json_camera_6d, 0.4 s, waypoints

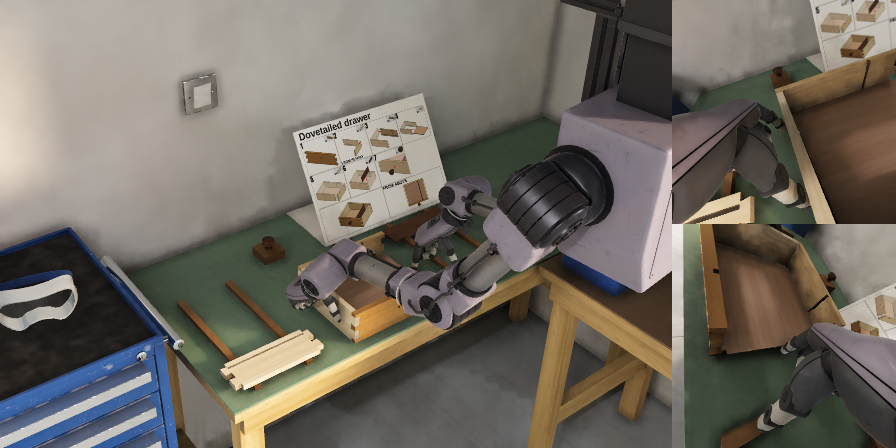R 239 104 2115, 16 84 52, -97 5 22, 64, tips 15 -7 124, 25 100 126, 5 43 74, -11 40 66, -27 38 60. L -35 185 1970, 26 67 70, 66 41 -63, 63, tips 16 8 124, 25 -96 127, 5 -44 74, -11 -40 66, -27 -38 59. Base. Camera 1281, 1 -83 -55
{"right": {"position": [0.239, 0.104, 2.115], "rotation": [-0.155, 0.544, -0.825, -0.974, 0.053, 0.219], "gripper": 0.064, "thumb": [0.015, -0.007, 0.124], "index": [0.025, 0.100, 0.126], "middle": [0.005, 0.043, 0.074], "ring": [-0.011, 0.040, 0.066], "little": [-0.027, 0.038, 0.060]}, "left": {"position": [-0.035, 0.185, 1.970], "rotation": [0.708, -0.623, 0.334, 0.658, 0.407, -0.634], "gripper": 0.063, "thumb": [0.016, 0.008, 0.124], "index": [0.025, -0.096, 0.127], "middle": [0.005, -0.044, 0.074], "ring": [-0.011, -0.040, 0.066], "little": [-0.027, -0.038, 0.059]}, "base": [0.000, 0.000, 0.000]}

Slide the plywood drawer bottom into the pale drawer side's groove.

{"right": {"position": [0.228, 0.108, 2.108], "rotation": [-0.154, 0.545, -0.824, -0.975, 0.053, 0.218], "gripper": 0.064, "thumb": [0.016, -0.008, 0.124], "index": [0.025, 0.100, 0.125], "middle": [0.005, 0.043, 0.075], "ring": [-0.011, 0.039, 0.066], "little": [-0.027, 0.038, 0.060]}, "left": {"position": [-0.035, 0.185, 1.970], "rotation": [0.707, -0.623, 0.334, 0.658, 0.407, -0.633], "gripper": 0.062, "thumb": [0.017, 0.007, 0.124], "index": [0.025, -0.095, 0.127], "middle": [0.005, -0.044, 0.074], "ring": [-0.011, -0.040, 0.065], "little": [-0.027, -0.038, 0.059]}, "base": [0.000, 0.000, 0.000]}
